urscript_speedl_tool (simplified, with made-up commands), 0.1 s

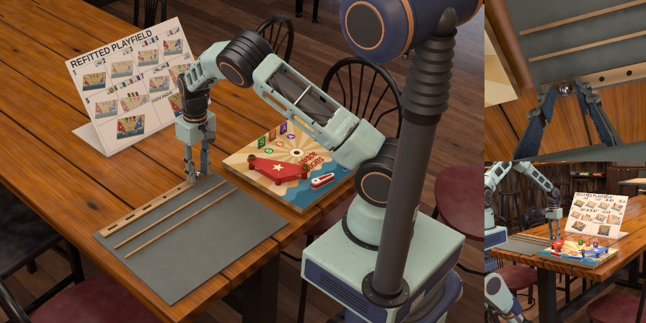R -122 1113 1395, 0 100 0, -69 0 -72, 39. Base. Camera 1154, 0 61 79, 100 0 0

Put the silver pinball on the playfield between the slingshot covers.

speedl(in_tool([0.000, 0.000, 0.000, 0.00, 0.00, 0.00]), a=5)
rq_move(214)
set_base([0.000, 0.000, 0.00])
